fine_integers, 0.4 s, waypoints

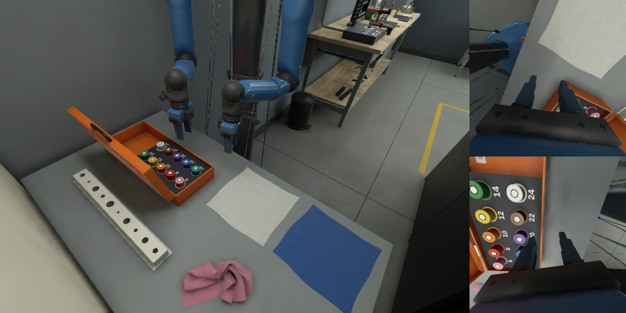R 330 -87 131, 1 2 -100, -100 4 -1, 45. L 325 116 133, 0 0 -100, 100 3 0, 45. Base. Camera 937 364 701, -68 -25 -69, -38 92 4
33045,-8730,13098,-21672,22454,167,4503,32508,11603,13349,21895,22513,24,4482,0,0,0

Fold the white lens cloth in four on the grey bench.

32331,-8184,13135,-22065,22270,11,4503,32046,10950,13199,22188,22225,22,4481,-1,8,5
